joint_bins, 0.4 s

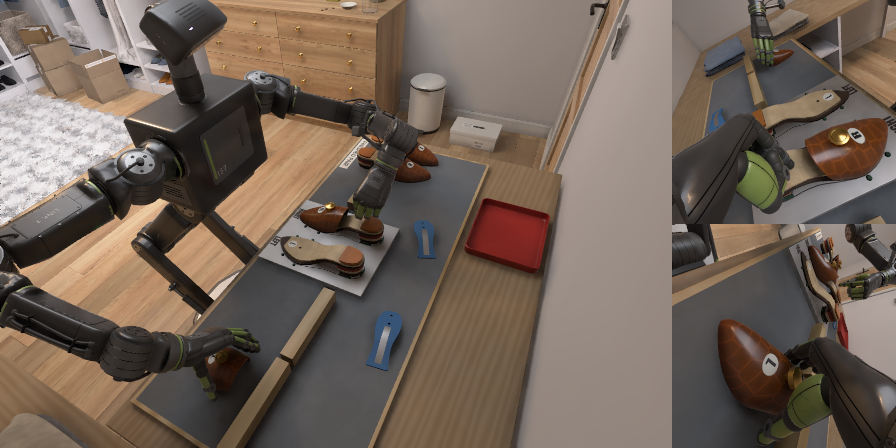R joints 59 98 -74 107 130 -54 -109, 371 -407 40, 42 -1 -91, -3 100 -3, 96, tips 15 -9 124, 21 102 125, 4 103 125, -12 103 122, -27 98 105. L joints 66 32 -56 93 102 -87 -30, 425 65 92, -25 0 -97, 0 100 0, 0, tips 21 -44 80, 18 -46 124, 6 -44 74, -10 -40 66, -22 -39 60. Torso joints 329. Base. Camera 758 -614 775, -37 62 -69, 88 47 -5

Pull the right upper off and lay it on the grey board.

155 130 144 154 113 109 179 255 128 128 128 128 128 128 128 128 128 128 128 128 128 128 128 128 128 128 128 128 128 128 0 128 128 128 128 128 128 128 128 128 128 128 128 128 128 128 128 128 128 128
